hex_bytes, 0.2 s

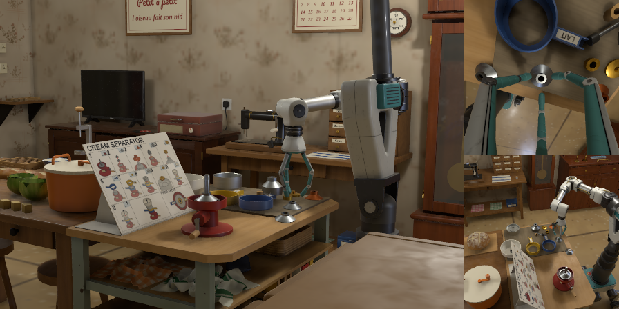R 216 464 2249, 0 100 0, 68 0 73, 51, tips 0 -32 199, 28 16 200, -28 16 199. Base. Camera 526, 0 14 99, 100 -1 0

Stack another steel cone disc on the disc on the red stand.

7F17FF878800800800B4A8008008007F07F07FF800800800800800800
